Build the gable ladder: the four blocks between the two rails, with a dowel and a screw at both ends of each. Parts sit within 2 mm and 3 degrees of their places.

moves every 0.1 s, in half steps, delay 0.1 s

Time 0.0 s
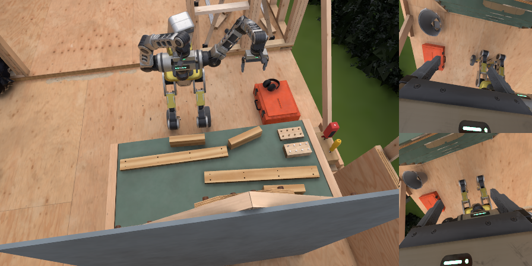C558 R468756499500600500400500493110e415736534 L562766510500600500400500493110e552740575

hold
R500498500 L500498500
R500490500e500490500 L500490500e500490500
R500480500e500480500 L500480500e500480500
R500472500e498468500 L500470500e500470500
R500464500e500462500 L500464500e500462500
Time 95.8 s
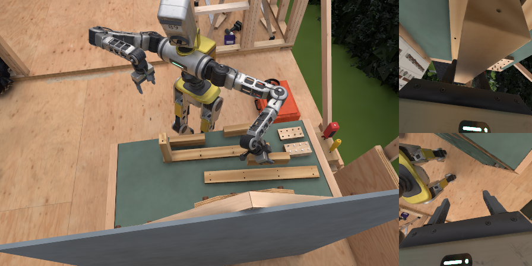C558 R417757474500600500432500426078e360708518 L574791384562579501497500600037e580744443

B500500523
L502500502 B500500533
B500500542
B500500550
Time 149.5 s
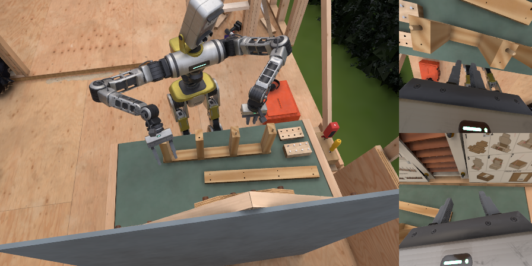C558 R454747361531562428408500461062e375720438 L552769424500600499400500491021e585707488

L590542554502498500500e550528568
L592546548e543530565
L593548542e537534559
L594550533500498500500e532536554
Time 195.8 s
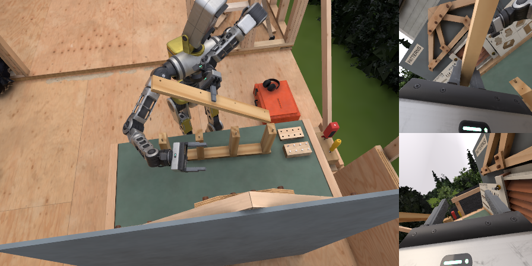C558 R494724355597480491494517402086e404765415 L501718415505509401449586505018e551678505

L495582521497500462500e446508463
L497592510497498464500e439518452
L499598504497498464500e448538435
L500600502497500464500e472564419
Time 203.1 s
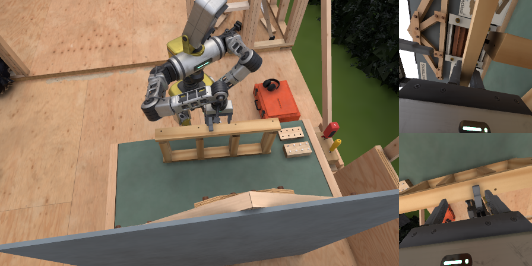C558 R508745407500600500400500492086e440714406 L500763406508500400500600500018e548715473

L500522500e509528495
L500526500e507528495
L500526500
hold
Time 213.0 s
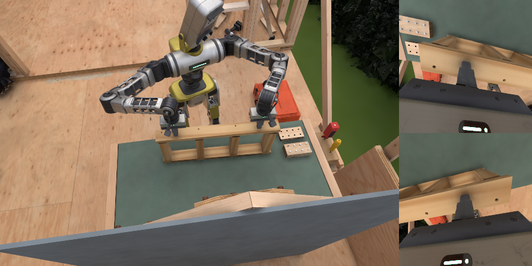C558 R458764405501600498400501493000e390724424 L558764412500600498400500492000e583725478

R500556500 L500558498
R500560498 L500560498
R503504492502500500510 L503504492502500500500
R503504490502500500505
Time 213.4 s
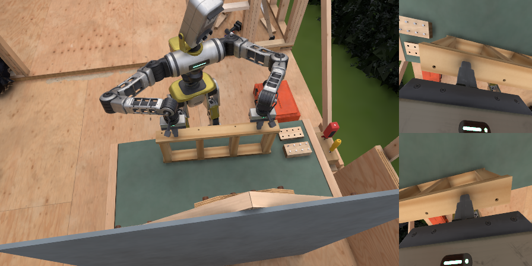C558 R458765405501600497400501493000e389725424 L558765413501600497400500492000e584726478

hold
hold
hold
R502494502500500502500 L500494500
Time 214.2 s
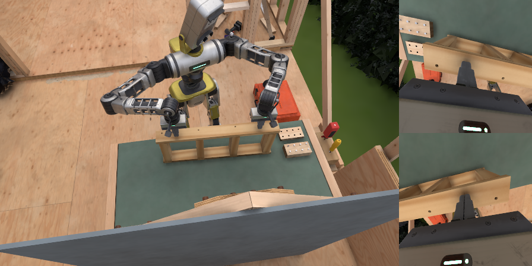C558 R459762404501600499400500493000e391723423 L559762412500600499400500492000e583725478

R580494507 L566500507
R598500508e583476470 L577508505
R604502510e591476473 L574508506
R606502509e598480478 L555508504502500500500
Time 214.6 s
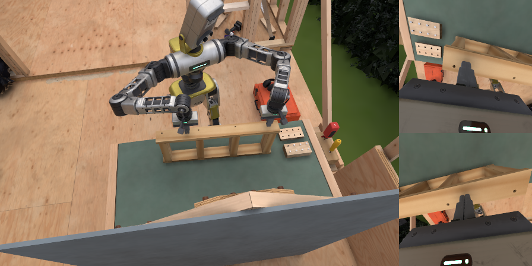C558 R474760406499600500400499492000e405719417 L571760413500600499400500492000e586725482

R608502509e601486484 L535506503
R608500509e602488492 L514504500
R606500509 L504500501
R606502509
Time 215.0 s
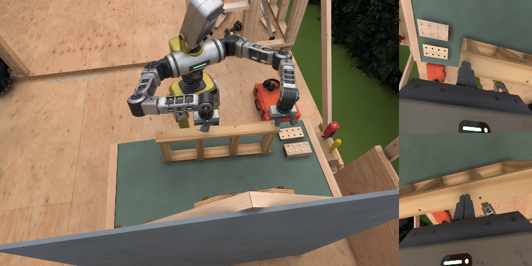C558 R497760408499600500400499492000e427715414 L579761414500600500400500492000e588725483

R606502509
R608502509
R604500508
R592500507e590498536
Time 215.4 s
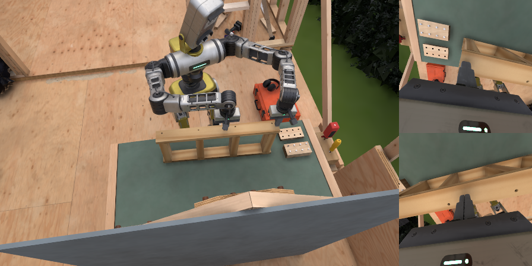C558 R520760410499600500400499492000e449715416 L579761414500600500400500492000e588725483

R574502506
R545506502
R522514501 L500502498
R506522499 L500512498
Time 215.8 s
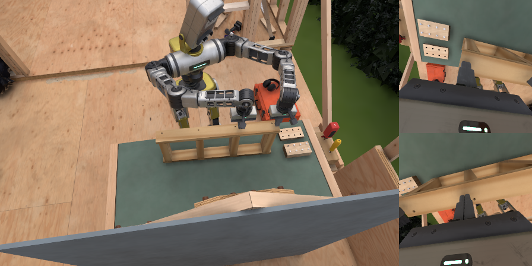C558 R536760411499600500400499492000e466716423 L579761414500600500400500492000e588725483

R502528500 L498524500
R500530498 L500532500
R500532500 L500532500
R500534500 L502532500
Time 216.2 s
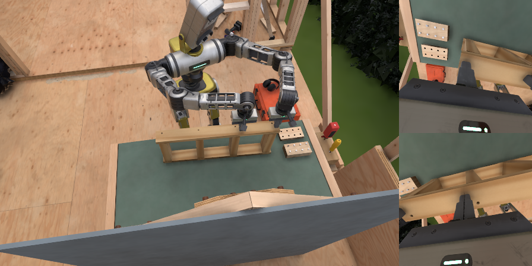C558 R537765411500600500400500492000e466718422 L579765414500600500400500492000e589727484

R500544498 L502542500
R500552498 L502550498
R500556498 L502554498
R500556498 L500552498
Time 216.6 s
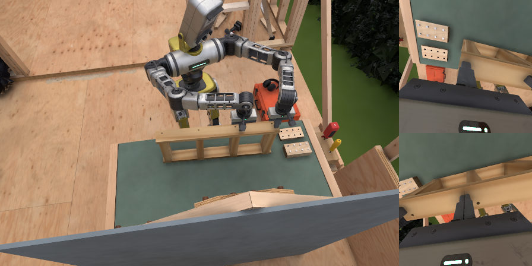C558 R537766411502600499400502492000e466719421 L579766414501600498400500492000e589728484

hold
R500554498503500506500
hold
hold
R500542498 L502538498
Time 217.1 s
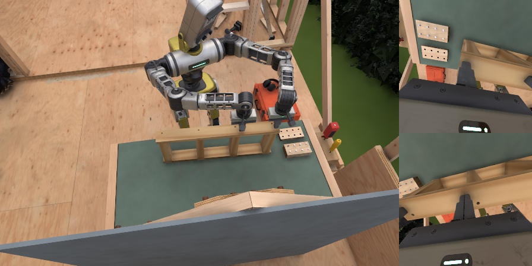C558 R537766411502600499400502492000e465719421 L579766414501600498400501492000e589728484

R500526498 L502522498e500500502
R498502498e501492504 L500498498e498488502
R494478499 L496474499
R475466497 L477462497
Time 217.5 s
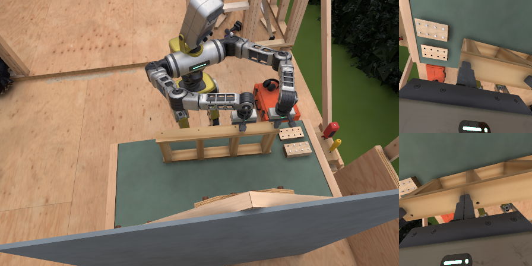C558 R537765411500600500400500492000e466719422 L579766414500600500400500492000e589727484

R453470496 L453470498
R424488492 L424488494
R404500489 L404498489
R391500489e391494469 L391500489
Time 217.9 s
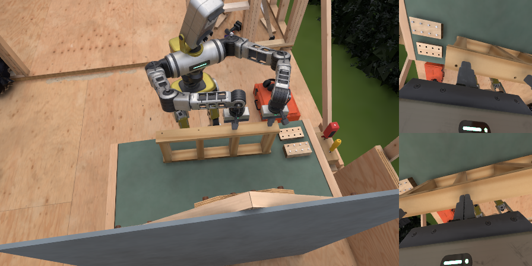C558 R525761410500600500400500492000e457716419 L567760413500600500400500492000e586724481

R388500492e388494479 L388500492
R386500492 L388502492
R385502490 L387502490e450492463
R387500490 L385502490e447490465
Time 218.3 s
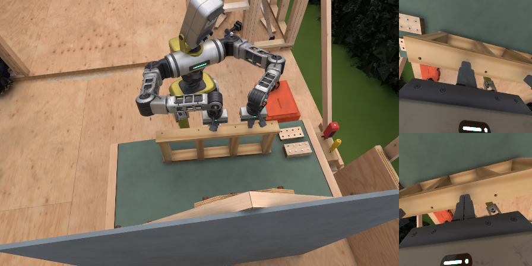C558 R501760408500600499400500492000e433715414 L543760411500600500400500492000e578723474

R388500492 L388500492e440490464
R388500492 L388500492
R387500490 L387500490
R385502490 L387502490
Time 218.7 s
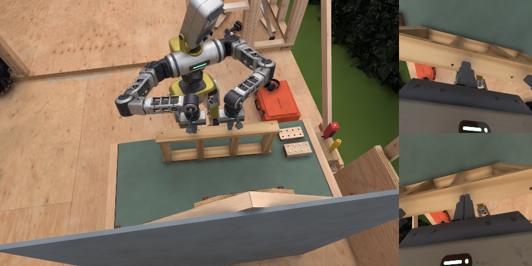C558 R477760406500600500400500492000e410718416 L519760409500600500400500492000e565721466

R387500490 L388502492
R388500492 L388500492
R390500491 L390500491e405490485
R400502492 L402500492
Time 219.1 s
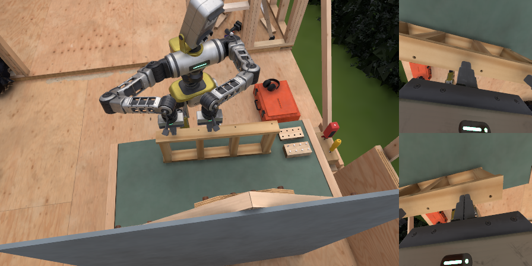C558 R453760404500600500400500492000e389724424 L495760407500600500400500492000e546721459

R418502493 L416500494
R447504495 L445504496
R471508496 L471510496
R490516497 L492516497
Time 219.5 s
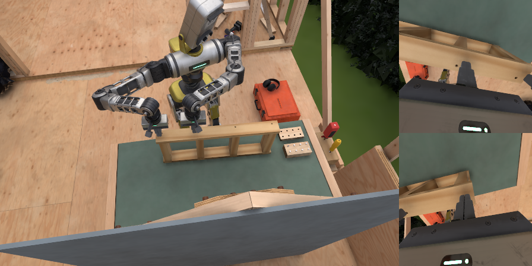C558 R438761403500600500400500492000e377729433 L480760406500600500400500492000e529720458

R498522500 L498520498
R500526500 L500524500
R500526500 L500528500
R500526500 L502528500
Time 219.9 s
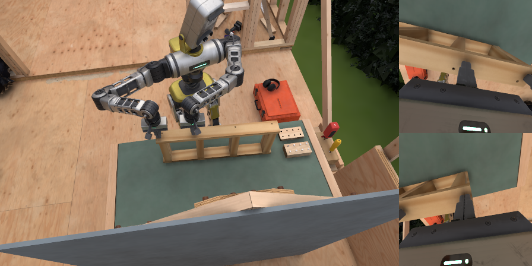C558 R437765403500600500400500492000e376730434 L479765406500600500400500492000e528722458

R500530500e497500505 L502526500
R500538500 L502532498
R500544498 L500540498
R500550498 L500546498
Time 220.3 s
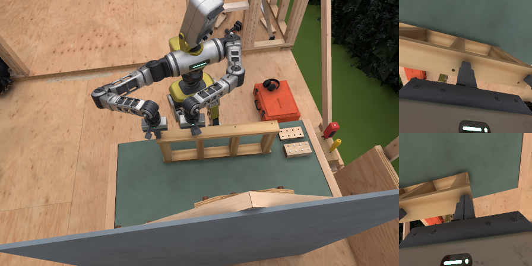C558 R437766403500600498400500492000e375730435 L479766406499600499400499492000e529723457

R500554498 L502550498
R501506490502500500500 L501506490502500500510
L501506490502500500505
hold
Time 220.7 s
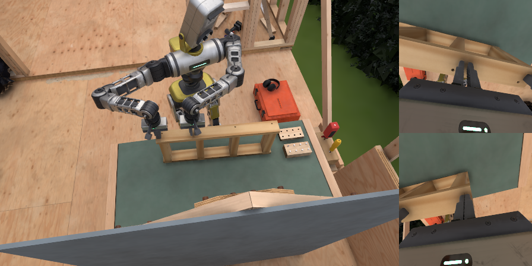C558 R437766402501600499400501492000e375730435 L479766406499600499400499492010e529723457

L498506500
hold
hold
hold
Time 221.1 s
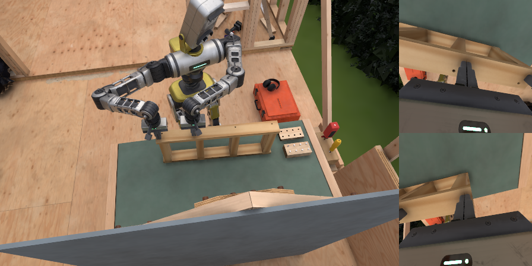C558 R437766402501600499400500492000e375730435 L479766406499600499400499491000e529723457

hold
L497504496
R498500498 L498496498
R498490500 L496486499500502500500
R498472502 L499478506
R499460504502500500500 L504476518
